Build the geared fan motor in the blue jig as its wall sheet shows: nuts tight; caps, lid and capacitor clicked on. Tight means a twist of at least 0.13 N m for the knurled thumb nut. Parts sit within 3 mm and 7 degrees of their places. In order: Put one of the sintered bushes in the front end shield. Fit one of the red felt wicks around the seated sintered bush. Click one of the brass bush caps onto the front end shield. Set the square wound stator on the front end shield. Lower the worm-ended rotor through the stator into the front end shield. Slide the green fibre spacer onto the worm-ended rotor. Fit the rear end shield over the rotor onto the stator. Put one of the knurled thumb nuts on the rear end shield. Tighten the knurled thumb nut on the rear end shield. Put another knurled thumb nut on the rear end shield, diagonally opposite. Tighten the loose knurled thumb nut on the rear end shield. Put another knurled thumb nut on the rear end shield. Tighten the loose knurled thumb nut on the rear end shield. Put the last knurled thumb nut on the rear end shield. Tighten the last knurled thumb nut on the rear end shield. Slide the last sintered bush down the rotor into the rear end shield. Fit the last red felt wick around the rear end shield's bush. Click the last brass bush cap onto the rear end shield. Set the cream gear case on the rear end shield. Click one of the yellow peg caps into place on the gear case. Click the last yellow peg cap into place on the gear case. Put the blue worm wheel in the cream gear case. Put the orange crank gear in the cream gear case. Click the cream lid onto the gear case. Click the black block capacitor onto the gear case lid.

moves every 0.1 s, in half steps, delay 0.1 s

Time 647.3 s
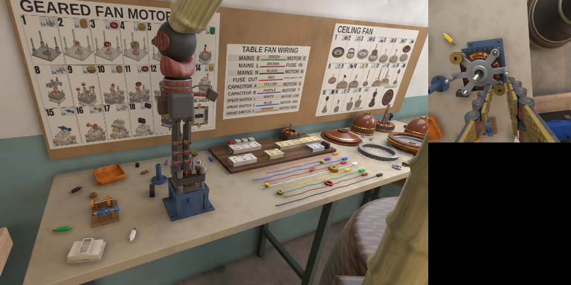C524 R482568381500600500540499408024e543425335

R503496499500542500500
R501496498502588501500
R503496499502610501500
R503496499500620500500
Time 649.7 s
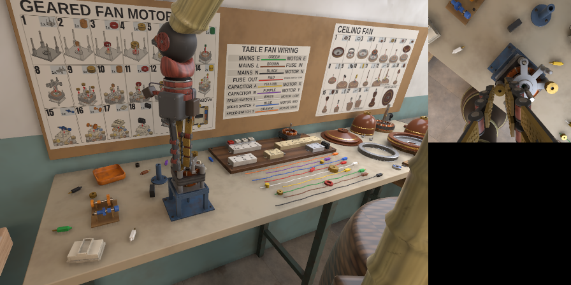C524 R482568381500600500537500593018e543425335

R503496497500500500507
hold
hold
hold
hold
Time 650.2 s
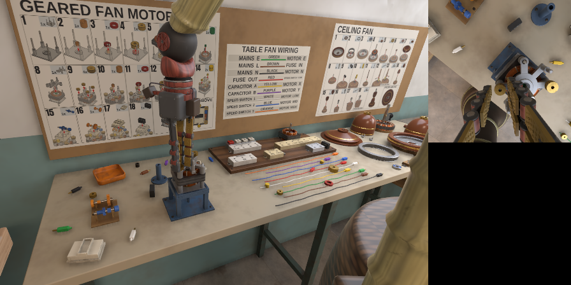C524 R482568380500600500537500593028e543425335

hold
hold
R503482499
R503466499
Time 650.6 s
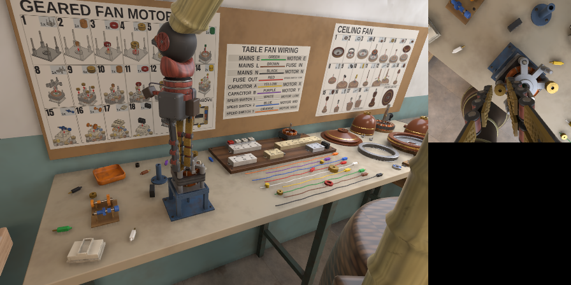C524 R482568380500600500537500593025e543425335

R501442498502498501500
R496430499500494500509
R478438503500478500500
R460466508500458500500
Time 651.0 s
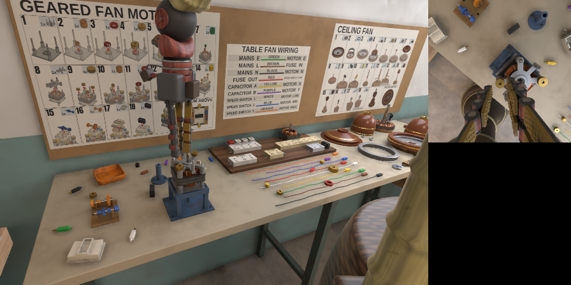C524 R481556381500600500534500594025e547421332

R439508514500438500500
R423536517500424500500
R419554518500418500500
R417554517500416500500
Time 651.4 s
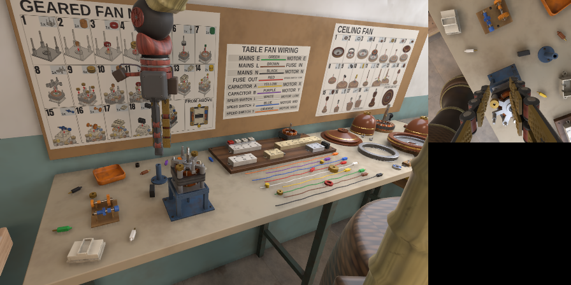C524 R467559384501600500488500599034e540426335

R419554516501416503500
R419554516501416503500
R421554516501416503500
R419554518501416504500
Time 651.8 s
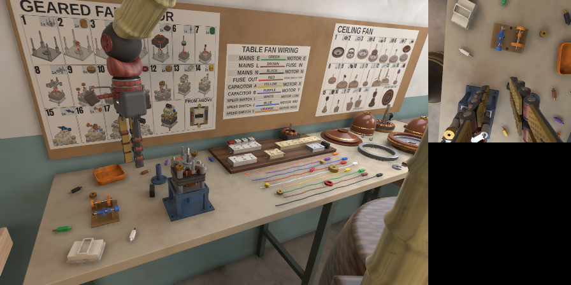C524 R450571388502600500433501575034e525440341

R417556517501416504500
R417556517501416503500
R419554518501416503500
R419554518501416503500
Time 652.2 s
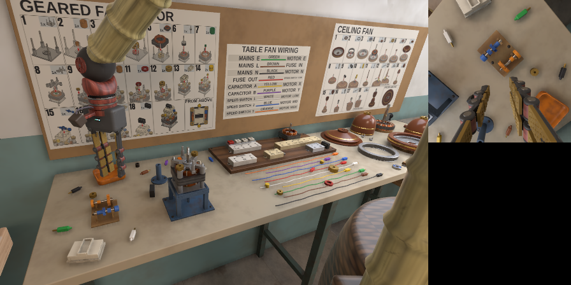C524 R432583392501600500403501523034e512457346

R421556516501418504500
R428556514501426504500
R451546509501446503500
R471532505501468503500
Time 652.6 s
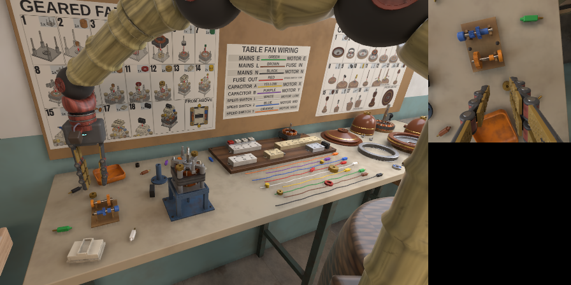C524 R416595396501600499405501469034e501478349

R489514501501486503500
R498502499501496503500
hold
hold
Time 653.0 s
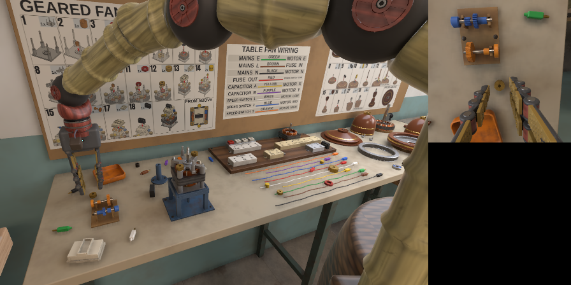C524 R413599397500600500409500460034e499486350

R503496497
hold
R503502497
R503512497
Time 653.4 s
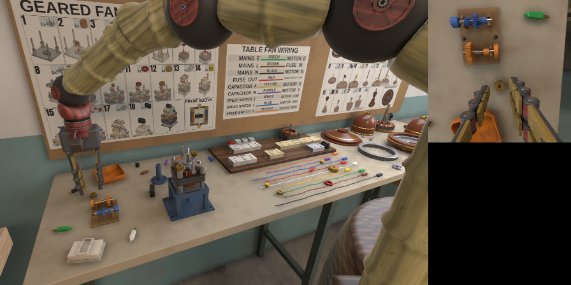C524 R413599396500600500408500460034e499486350

R503520497
R503520499
R503514499
hold
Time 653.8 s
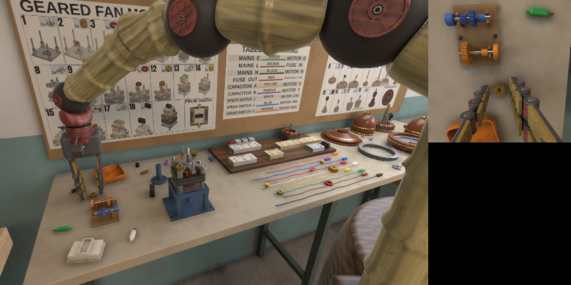C524 R413604396500600500408500460034e498489350

hold
R505496497500500500466
hold
R503496497
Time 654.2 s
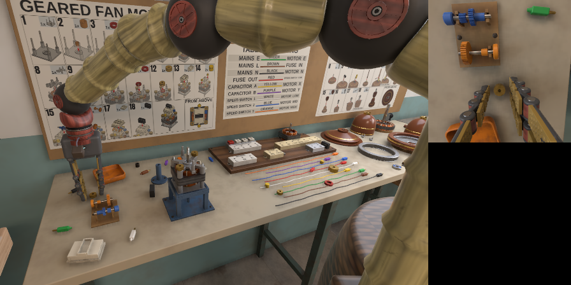C524 R413604396500600500408500460034e498490350

hold
hold
hold
hold
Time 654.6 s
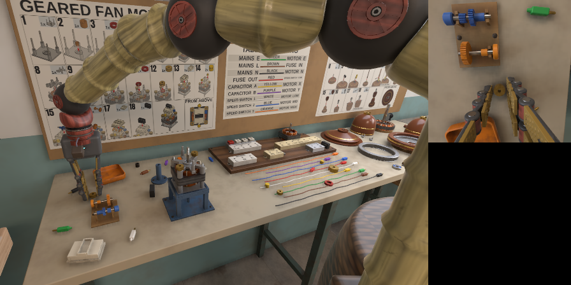C524 R413604396500600500408500460020e498490350

hold
hold
hold
hold
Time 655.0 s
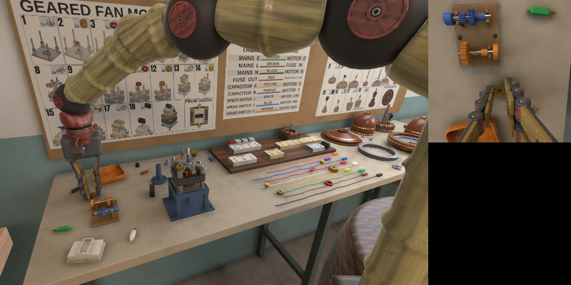C524 R413604396500600500408500460018e498490350

hold
R505482497499498502500
R509466497499492502500
R524446497502476501500
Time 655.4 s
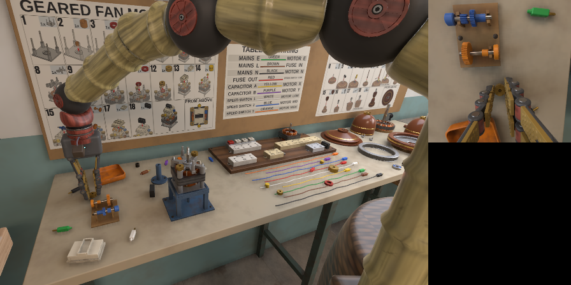C524 R414603396500600500409500459017e498489350

R541436497502456501500
R556434497500438500500
R566438496499426497500
R571444496501420498500
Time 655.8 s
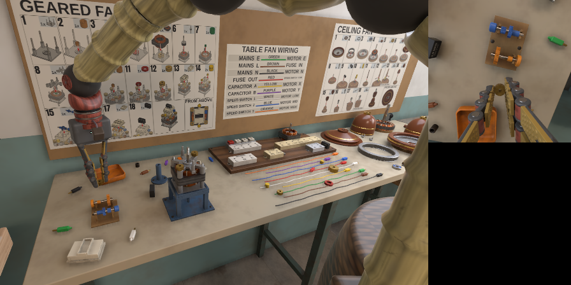C524 R422591396499600500429499430017e504473349

R568448497501418498500
R570448498501418498500
R568448497501420498500
R569448495501420498500
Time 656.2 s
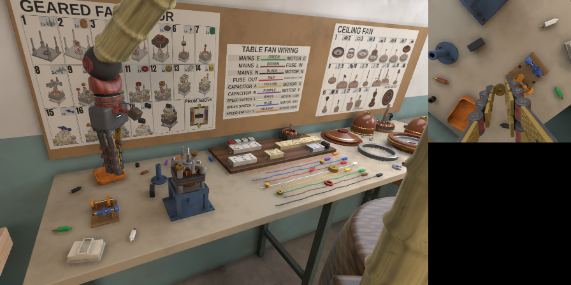C524 R436581396499600500480500402017e513457348

R569448495501420498500
R571448496499418497500
R571446496499418497500
R570448498501420498500
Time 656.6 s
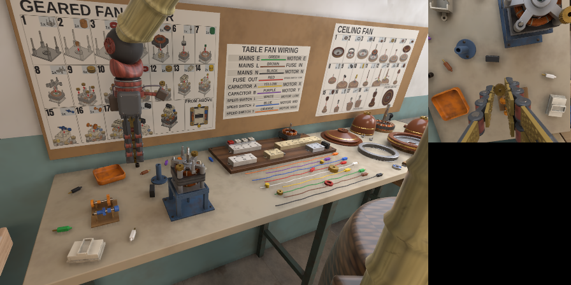C524 R451570395499600500537500407017e523444345

R568448497501420498500
R568448497501418498500
R568452497501420498500
R564464496501424498500
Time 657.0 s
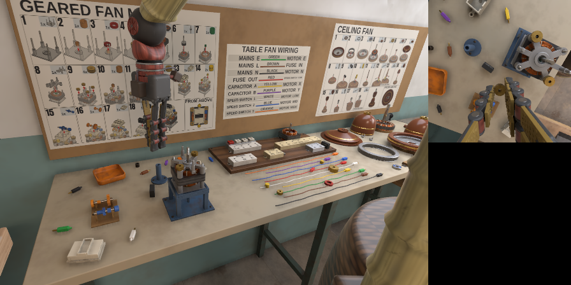C524 R465560395499600500582501443017e534433342

R558476496501432498500
R540494498501452498500
R521504499501472498500
R509508497499488497500
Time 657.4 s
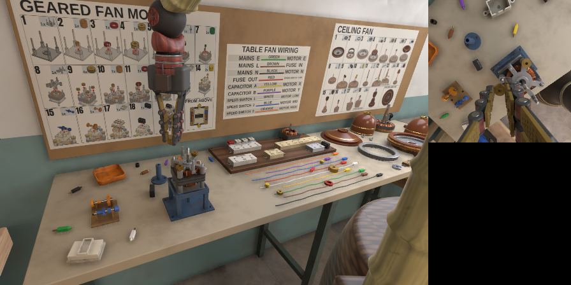C524 R475557395500600500598500482017e542427340

Re491500510
hold
hold
R505504497
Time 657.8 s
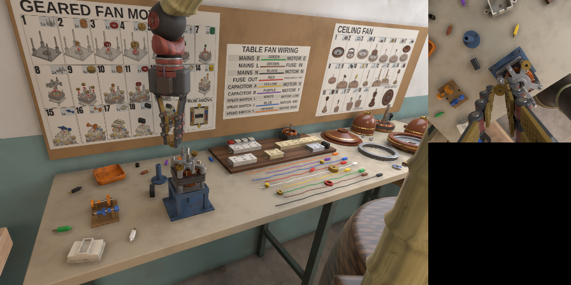C524 R475558395501600500599499485017e542427340

R505516497
R503528499
R503530499
R503526499
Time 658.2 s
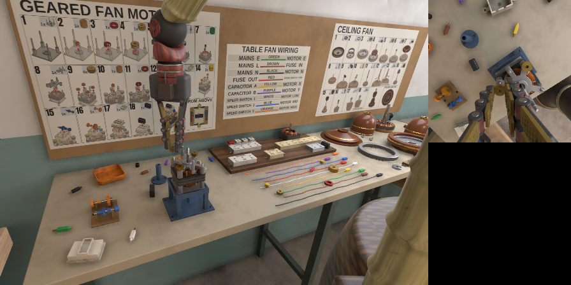C524 R475563395501600500599499485017e541428342

R503518497
R503510497
R503504497502504501500
R503500499502528501500
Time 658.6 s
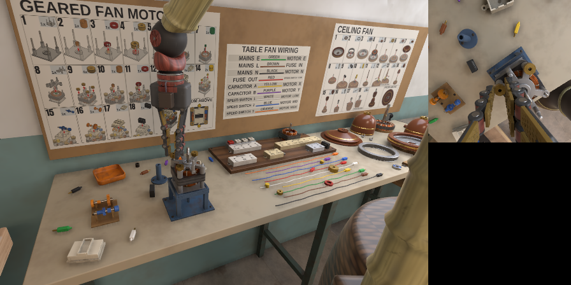C524 R476567395501600500599499484017e539430343

R503498499500556500500
R503496499500586500500
R504496499500606500500
R504496499500614500500
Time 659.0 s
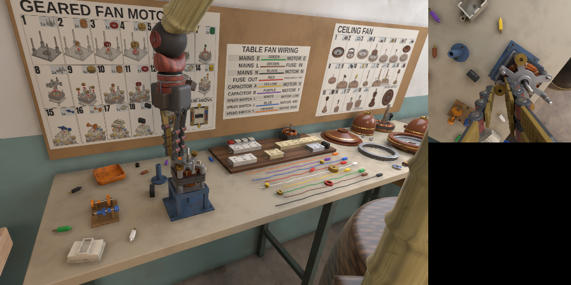C524 R475567395500600500581500442017e539430343

R504496499500616500500
R504496499500616500500
R505496497500616500500
R505496497500616500500
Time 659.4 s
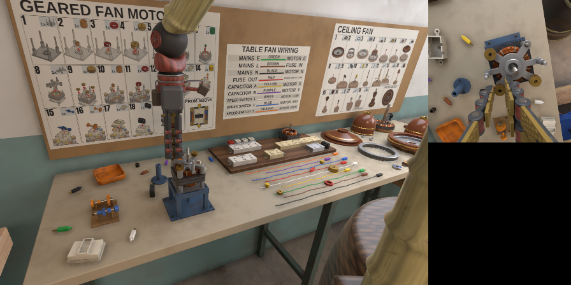C524 R476567395500600500511500401017e539430343

R505496497500618500500
R505496497500618500500
R505496497500616500500
R503496497500616500500
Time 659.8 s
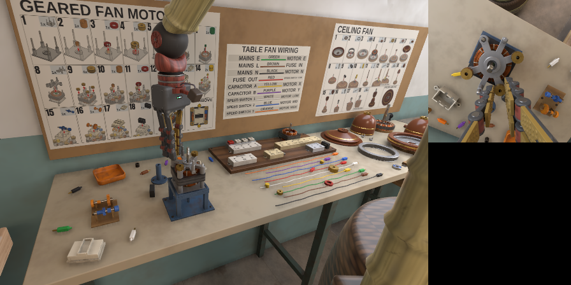C524 R476567395500600500433500426017e539430343

R503496497498616499500
R503496497498616499500
R503496497500616500500
R503496497500616500500
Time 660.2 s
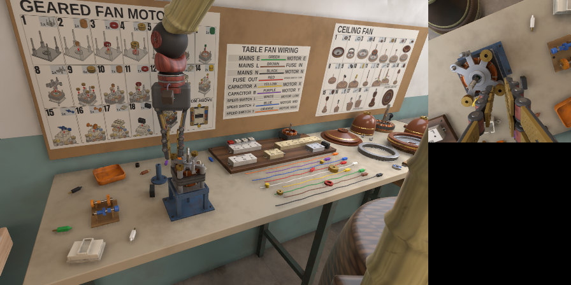C524 R476567395500600500400500500017e539430343

R503496497500618500500
R503496497500618500500
R503496497500614500500
R503496497500598500500
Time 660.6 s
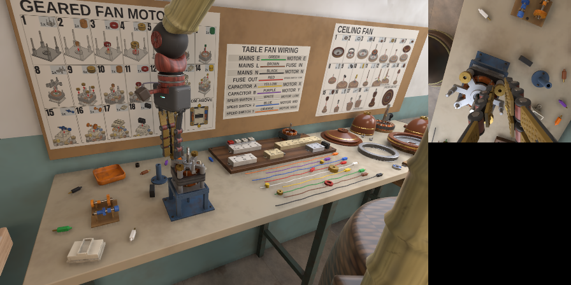C524 R476567395500600500434500575017e539430343

R503496497500576500500
R503496497500542500500
R503496497500516500500
hold
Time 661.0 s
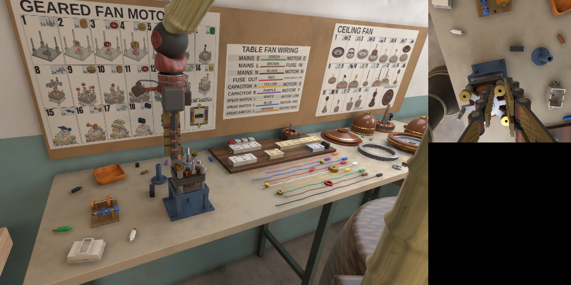C524 R476567395500600500473500596017e539430343

hold
R503496499500498500510
R503496499500498500507
hold
hold
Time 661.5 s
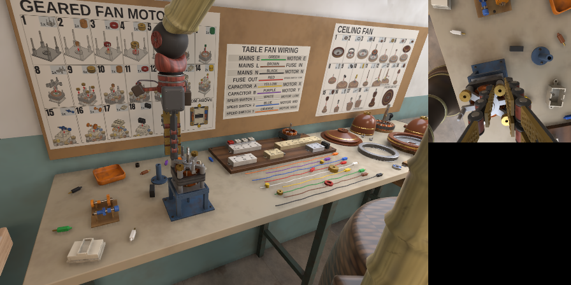C524 R476567395500600500474500596019e539430343

hold
hold
hold
hold
R503496497500472500500
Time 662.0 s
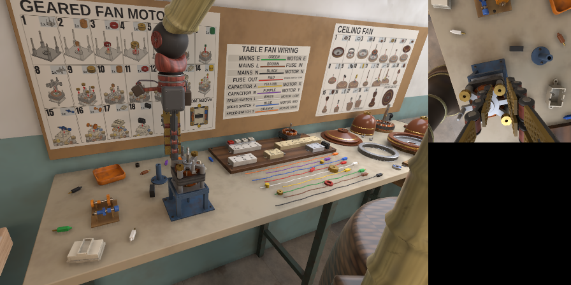C524 R476567395500600500474500596024e539430343

R503494497500442500500
R501492498500412500500
R501488498500394500500
R501488498500386500500
